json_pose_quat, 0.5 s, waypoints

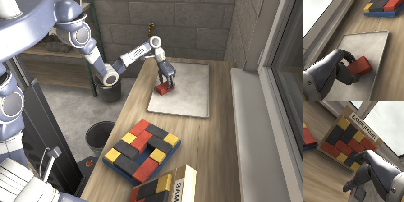R 340 -356 176, 0 0 -100, 100 0 0, 96, tips 15 -12 123, 21 106 124, 4 106 125, -13 107 122, -28 104 102. L 412 438 43, 0 0 -100, -77 63 0, 44, tips 15 -18 124, 24 -77 125, 6 -77 125, -10 -40 64, -21 -39 58. Base. Camera 572 -522 775, -19 73 -66, 98 21 -4
{"right": {"position": [0.340, -0.356, 0.176], "rotation": [0.001, -0.707, -0.707, 0.000], "gripper": 0.096, "thumb": [0.015, -0.012, 0.123], "index": [0.021, 0.106, 0.124], "middle": [0.004, 0.106, 0.125], "ring": [-0.013, 0.107, 0.122], "little": [-0.028, 0.104, 0.102]}, "left": {"position": [0.412, 0.438, 0.043], "rotation": [0.001, 0.428, -0.904, 0.000], "gripper": 0.044, "thumb": [0.015, -0.018, 0.124], "index": [0.024, -0.077, 0.125], "middle": [0.006, -0.077, 0.125], "ring": [-0.010, -0.040, 0.064], "little": [-0.021, -0.039, 0.058]}, "base": [0.000, 0.000, 0.000]}

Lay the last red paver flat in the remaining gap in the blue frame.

{"right": {"position": [0.340, -0.357, 0.176]}, "left": {"position": [0.413, 0.438, 0.063], "rotation": [0.002, 0.434, -0.901, 0.001], "gripper": 0.028, "thumb": [0.019, -0.060, 0.108], "index": [0.022, -0.053, 0.119], "middle": [0.005, -0.054, 0.117], "ring": [-0.010, -0.040, 0.059], "little": [-0.021, -0.040, 0.054]}}
